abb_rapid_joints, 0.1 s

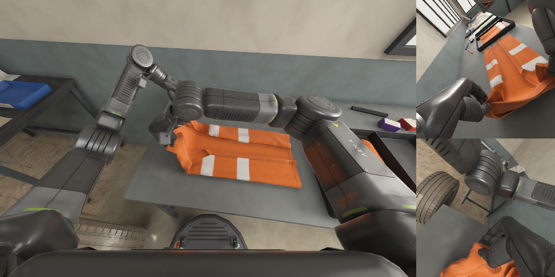R joints 84 9 -81 102 70 -65 22, 378 146 155, 0 -2 -100, 31 95 -2, 2, tips 15 31 124, 22 49 125, 4 47 126, -13 47 122, -27 49 110. L joints 66 18 -31 65 75 -98 -56, 570 119 157, 0 -2 -100, -4 100 -2, 1, tips 15 -46 122, 18 -62 125, 4 -61 125, -13 -56 122, -27 -58 109. Torso joints 278. Base. Head 0 50. Camera 95 1 560, 60 0 -80, 0 -100 0
T_ROB_R: MoveAbsJ [84.0,9.1,-81.3,102.4,69.6,-65.0,21.9], vmax, fine, tool0;
T_ROB_R: g_MoveTo 1.9;
T_ROB_R: Set_thumb [15.0,31.0,123.6];
T_ROB_R: Set_index [21.6,49.0,125.3];
T_ROB_R: Set_middle [4.5,46.7,125.7];
T_ROB_R: Set_ring [-12.5,46.9,121.8];
T_ROB_R: Set_little [-27.3,48.6,109.6];
T_ROB_L: MoveAbsJ [66.1,17.6,-30.9,64.8,75.2,-97.9,-56.5], vmax, fine, tool0;
T_ROB_L: g_MoveTo 0.6;
T_ROB_L: Set_thumb [15.0,-46.0,122.4];
T_ROB_L: Set_index [18.3,-62.4,125.2];
T_ROB_L: Set_middle [3.9,-60.9,124.8];
T_ROB_L: Set_ring [-12.7,-55.5,121.8];
T_ROB_L: Set_little [-27.3,-58.0,109.2];
Set_torso [278.3];
Set_base [0.0,0.0,0.0];
Set_head [0.1,50.1];

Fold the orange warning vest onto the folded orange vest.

T_ROB_R: MoveAbsJ [85.4,13.0,-79.1,106.5,72.2,-66.6,21.8], vmax, fine, tool0;
T_ROB_R: g_MoveTo 0.0;
T_ROB_R: Set_thumb [21.5,75.4,98.9];
T_ROB_R: Set_index [17.1,22.1,109.9];
T_ROB_R: Set_middle [5.5,34.3,118.1];
T_ROB_R: Set_ring [-12.5,47.6,121.7];
T_ROB_R: Set_little [-27.2,48.5,109.6];
T_ROB_L: MoveAbsJ [68.2,15.3,-31.6,65.6,74.6,-98.6,-52.8], vmax, fine, tool0;
T_ROB_L: g_MoveTo 0.5;
T_ROB_L: Set_thumb [22.1,-83.7,96.6];
T_ROB_L: Set_index [20.2,-36.5,113.5];
T_ROB_L: Set_middle [4.9,-48.1,119.4];
T_ROB_L: Set_ring [-12.7,-55.9,121.7];
T_ROB_L: Set_little [-27.2,-58.1,109.2];
